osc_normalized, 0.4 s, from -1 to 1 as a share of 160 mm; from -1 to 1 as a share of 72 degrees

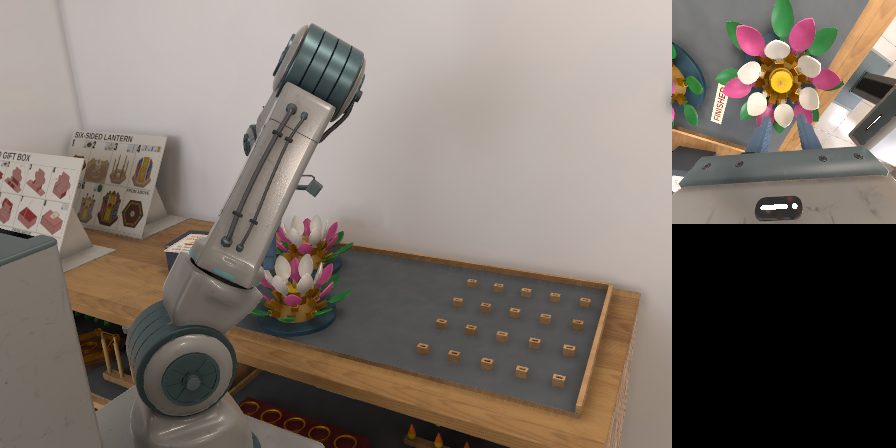R 455 169 135, -5 5 -100, -85 -53 2, 37. Base. Camera -364 -496 568, 80 50 -33, 51 -86 -5

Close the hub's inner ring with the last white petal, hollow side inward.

[-0.133, 0.237, 0.111, -0.013, -0.009, -0.175, 0.34, 0.000, 0.000, 0.000]
